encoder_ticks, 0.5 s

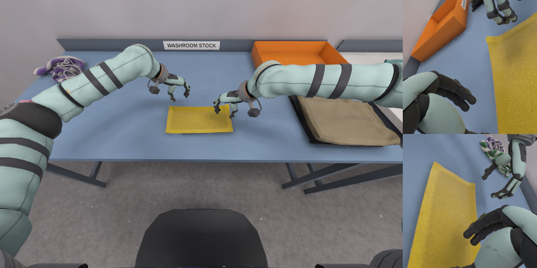R joints 96 64 -86 110 98 -45 22, 520 -88 879, 0 0 -100, 51 86 0, 42, tips 12 12 104, 18 67 105, 3 67 105. L joints 78 48 -55 84 104 -70 7, 608 90 879, 0 0 -100, -51 86 0, 42, tips 13 -12 104, 18 -67 105, 3 -67 105. Torso joints 174. Base. Head 0 46. Camera 183 0 1274, 53 0 -85, 0 -100 0
3139,2774,1065,3296,3161,1534,2299,42,12,12,104,18,67,105,3,67,105,2931,2596,1425,3009,3228,1254,2132,42,13,-12,104,18,-67,105,3,-67,105,174,0,0,2048,2049,2569

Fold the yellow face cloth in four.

3105,2655,1111,3203,3311,1495,2031,42,12,12,104,18,66,105,3,66,105,2947,2485,1440,2884,3341,1179,1901,42,13,-12,104,18,-67,105,3,-66,105,174,0,0,2048,2049,2568
